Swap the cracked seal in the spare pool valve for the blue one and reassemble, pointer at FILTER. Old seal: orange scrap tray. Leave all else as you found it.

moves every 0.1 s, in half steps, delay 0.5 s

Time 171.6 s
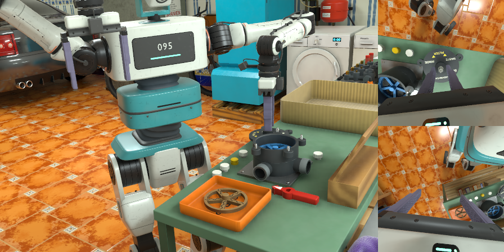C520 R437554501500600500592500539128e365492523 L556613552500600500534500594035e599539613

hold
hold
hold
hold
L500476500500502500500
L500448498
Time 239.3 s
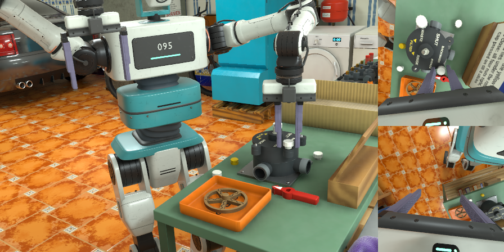C520 R436554501500600500592500539128e365491523 L556603489500600500599500488035e583525559

L500500500500392500500e492482500
L500500500500392502500
L500498500500398500500
L500500500500438500500
L500500500500480500500
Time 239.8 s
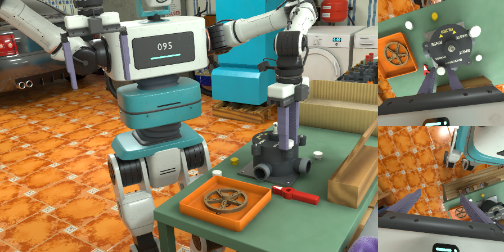C520 R437554501500600500592500539128e365491523 L556603489500600500561500579035e582522558

hold
L500500500500500500465
hold
hold
hold
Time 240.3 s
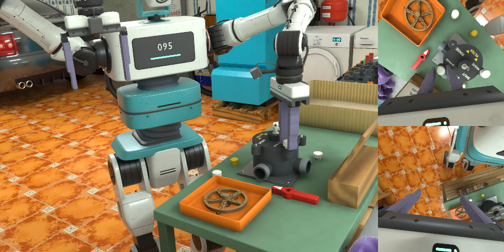C520 R437554501500600500592500539128e365492523 L556603489500600500477500597035e580519558

L500500500500508500500
L500500500500546500500e502502500
L500500500500588500500
L500500500500606500500e506512501
L500500500500608500500
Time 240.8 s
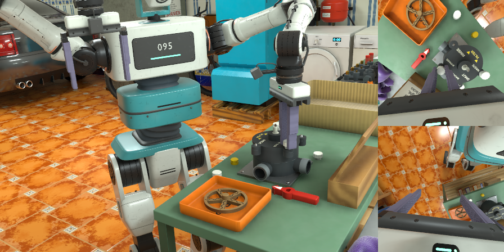C520 R437554501500600500592500539128e365492523 L556603489500600500475500597025e580519558

L500500500500608500500
L500500500500608500500e506512501
L500500500500608500500
L500502500500608500500e504508501
L500500500500608500500
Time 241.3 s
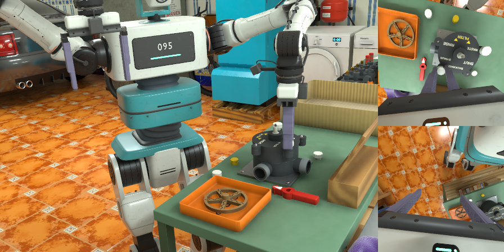C520 R437554501500600500592500539128e365491523 L556603489500600500540500592025e581520558

L500500500500608500500
L500500500500608500500e504512501
L500500500500610500500
L500502500500610500500e502508500
L498502500500608500500
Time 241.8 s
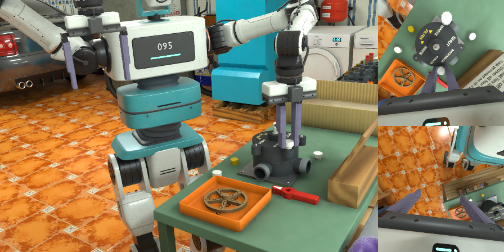C520 R436554501500600500592500539128e365491523 L556603489500600500600500502025e583525559

L498500500500608500500
L498500500500608500500e502506500
L500500500500608500500
L500502500500610500500
L498502500500610500500e502508500
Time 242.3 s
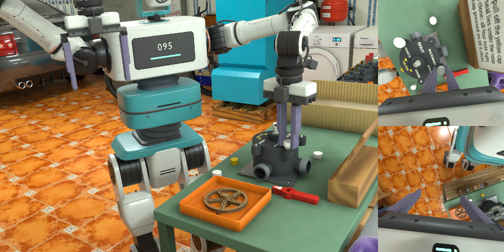C520 R436554501500600500592500539128e365492523 L556603489500600500552500415025e584528559

L498502500500608500500
L498502500500608500500e501502502
L500502500500610500500
L500502500500610500500
L500502500500602500517
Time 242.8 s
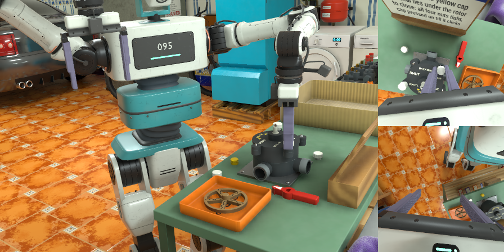C520 R437554501500600500592500539128e365491523 L556603489500600500452500412025e585530558

L500502500500566500500e501500502
L500500502500526500500
hold
L500500500
L500500498
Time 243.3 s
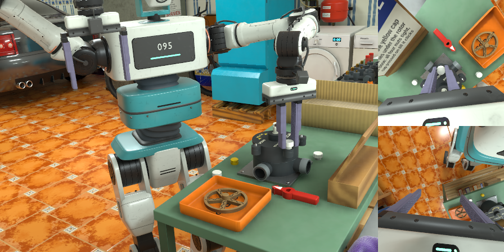C520 R436554501500600500592500539128e365491523 L556603489500600500400500492026e585533558

hold
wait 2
L500482500500482500500
L498464501500460500500
L484462504500438500500
L467470506500420500500e492476498
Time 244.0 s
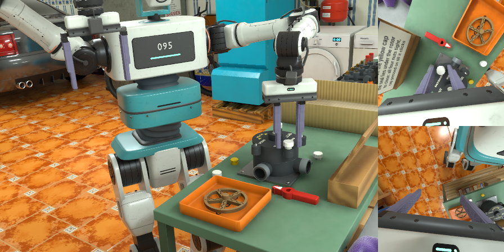C520 R436554501500600500592500539128e365491523 L556603489500600500400500503042e585532558

L441486512500410500500e487476493
L419498519500404500500e483482485
L408510522500400500500e479488478
L406518521500398500500e473484475
L406526520500396502500e469486469
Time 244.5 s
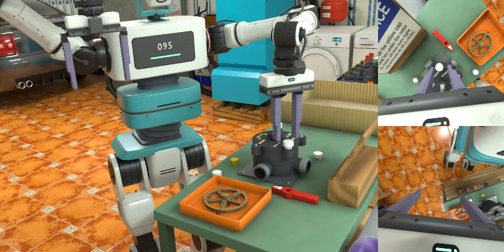C520 R437554501500600500592500539128e365491523 L553596490500600500409500460042e584528558

L408530520501396502500e465490466
L415542520501398502500e460496463
L423554518500400502500e463504466
L441562514500404502500e467510469
L461566509500412502500
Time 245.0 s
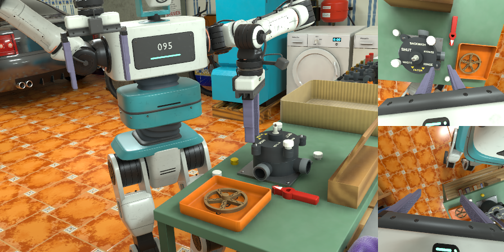C520 R436554501500600500592500539128e365491523 L528599495501600499480500402042e577523552

L478554505500428500500
L491536502500446500500
L498518500500470502500
hold
L502500500
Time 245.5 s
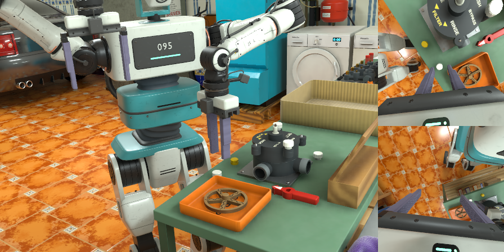C520 R436554501500600500592500539128e365491523 L510614499500600500566500425042e567524543

hold
hold
L500518500
L500534500
L500536500
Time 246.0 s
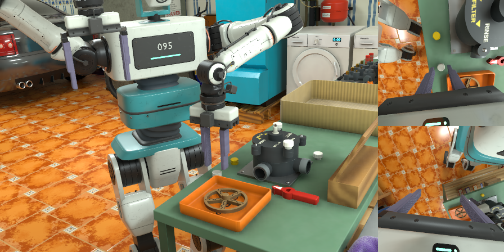C520 R437554501500600500592500539128e365491523 L509619500500600500583500444042e566527541

L500528498e492512492
L500518500e491502494
Le497502497
hold
L500498500500500500460
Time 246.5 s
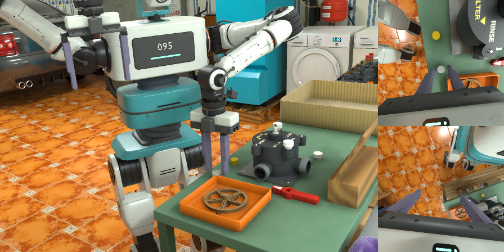C520 R437554501500600500592500539128e365491523 L509625500500600500583500444042e566530540

L500500500500500500460
L500500500500500500460
L500500500500500500472
hold
hold
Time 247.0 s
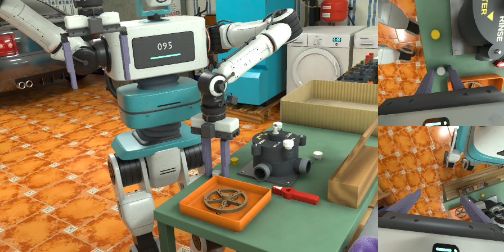C520 R437554501500600500592500539128e365491523 L509627500500600500583500444042e566530540

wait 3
L500478500500470500500
L502456499500440500500
L504440499500418500500e499456512
L508434500500402500500e498448516
L516434500502394500500e505452522
L525438498502392500500e510454527
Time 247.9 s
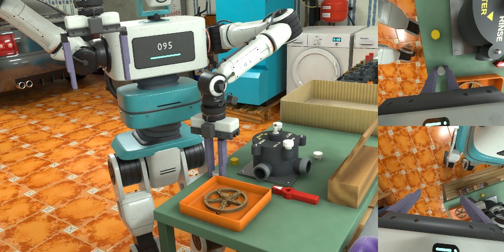C520 R437554501500600500592500539128e365491523 L509625500500600500587500452025e566529540

L538448495500390500500e515460531
L551458494500390500500e518466534
L559468494500392500500e520472534
L564474493500392500500e518476534
L566480494500394500500e517478531
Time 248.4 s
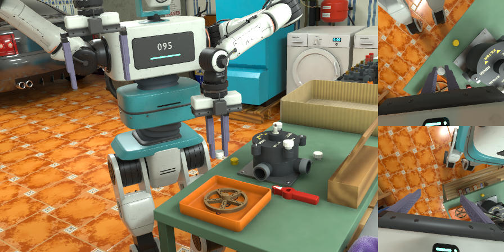C520 R437554501500600500592500539128e365491523 L512608499500600500591500540025e567517546

L564486493500398500500e515482529
L549500494500412500500e508488517
L530510495500432500500e502494507
L513508497500462498500e500496502
Le498498501
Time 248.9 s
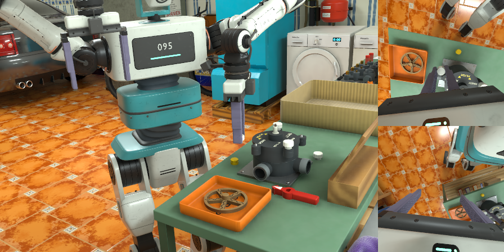C520 R436554501500600500592500539128e365491523 L529599498500600500511500599025e572509555

L500500500500500500500
hold
L500500500
hold
hold
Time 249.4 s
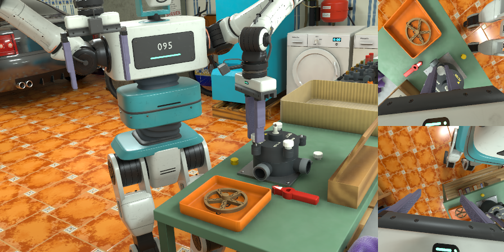C520 R436554501500600500592500539128e365491523 L536599497500600500460500592025e573507557

L498506500
L498512501
L500514502
L500512500500506500500
L500508500500546500500
L500506502498588500500e513518499
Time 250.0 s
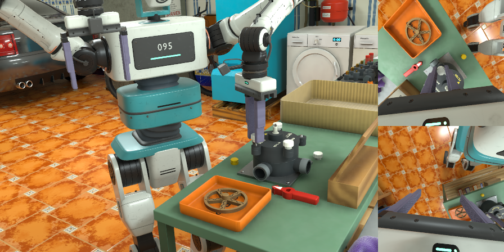C520 R437554501500600500592500539128e365492523 L536600497500600500460500592025e573508557

L500506502500606500500
L500506502500610500500e514522502
L501506502500610500500
L501506502500610500500e512520501
L501506502500610500500
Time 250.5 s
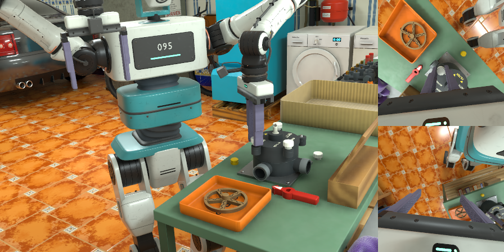C520 R436554501500600500592500539128e365491523 L536602497500600500493500600025e575510556

L502506500500610500500
L502506500500608500500e508518500
L502506500500608500500
L502506500500610500500
L502506500500610500500e506516500
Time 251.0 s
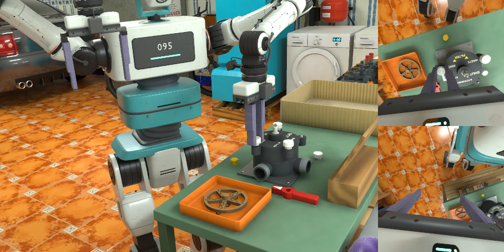C520 R436554501500600500592500539128e365492523 L536602497500600500576500565025e577515557

L502506500500610500500
L502506500500610500500e506514500
L502506500500610500500
L502506499500610500500
L500504498500610500500e502514499
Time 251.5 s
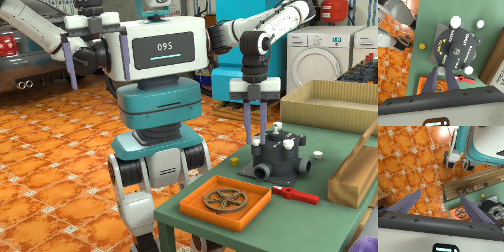C520 R436554501500600500592500539128e365492523 L536602497500600500591500458025e580521557

L500502498500610500500
L500500498500610500500e502510499
L500498498500610500500
L500496500498608500500
L500494500500608500500e502506500
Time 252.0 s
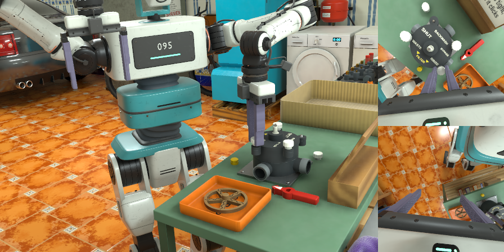C520 R436554501500600500592500539128e365492523 L536602497500600500509500400025e581525556

L500492500500608500500
L500492500498608500500
L500490500500608500500e502506500
L500490500500602500500e500498500
L500490500498564500500
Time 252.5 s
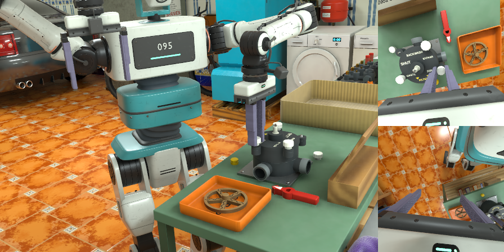C520 R437554501500600500592500539128e365491523 L536602497500600500419500442025e582528556

hold
hold
hold
L500490500500502500510
L500490500500506500500
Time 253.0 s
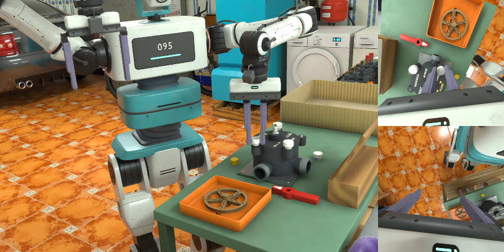C520 R437554501500600500592500539128e365491523 L536602497500600500404500527025e582530556

L500490500498502500500
L500490500500488500500
L500502502502450500500
L500506502502412500500e496490499
L500504502500396500500
L500502502500392500500
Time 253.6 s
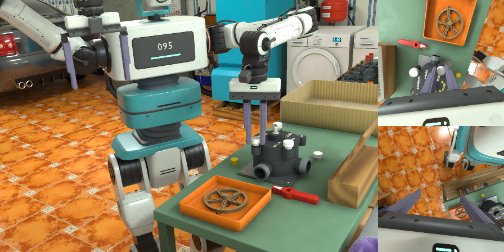C520 R437554501500600500592500539128e365491523 L536601496500600500405500530034e583529556

L500502500500392500500e500492502
L500502500500392500500
L500500500500392500500e496486501
L500500500500392500500
L500500500500392500500
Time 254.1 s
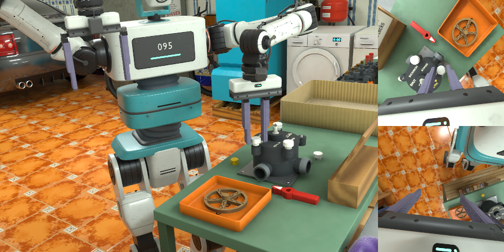C520 R437554501500600500592500539128e365491523 L536601497500600500403500474035e582528556

L500502500500392500500e496484501
L500500500500392500500
L500500500500392500500
L500500500500392502500e496486501
L500500500500392502500
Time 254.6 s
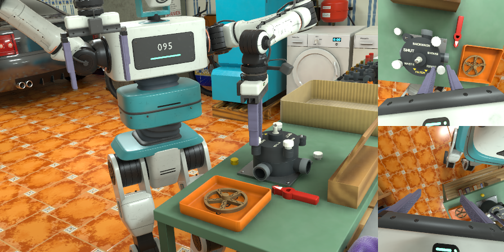C520 R436554501500600500592500539128e365492523 L536601497500600500473500404035e581525556

L500500502500394500500
L500502502502394500500e494484500
L500502500500392500500
L500500498500392500500
L500500500500392500500e493482502
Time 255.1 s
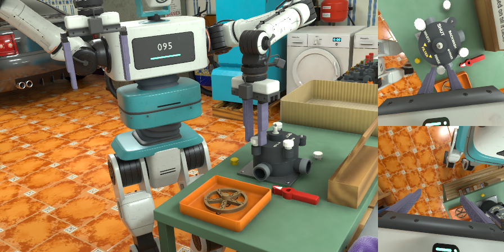C520 R437554501500600500592500539128e365491523 L536601497500600500577500436035e580521557

L500502500500392500500
L500500500500392502500e491480502
L500500500500392502500
L500500502500392500500e489478501
L500502502500392500500
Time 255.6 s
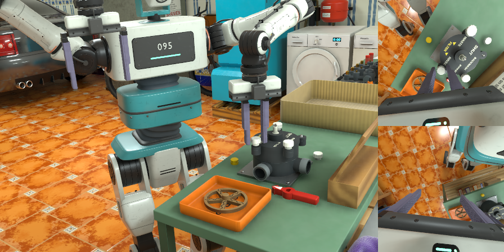C520 R436554501500600500592500539128e365491523 L536602497500600500595500533035e578517556

L500500500500394500500e485478500
L500500500500400500465
L500498498500434500500
L500500500500474502500
L500500500500496502500
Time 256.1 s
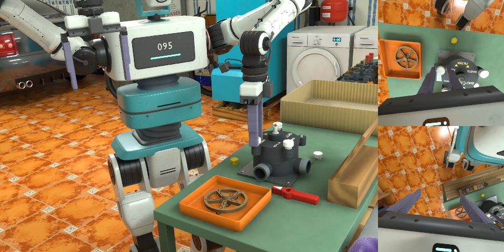C520 R437554501500600500592500539128e365491523 L536602497500600500520500598035e575511557

L500500500500512500500
L500500500500552500500e504506499
L500500500500590500500
L500500500500604500500
L500500500500608500500e512520501
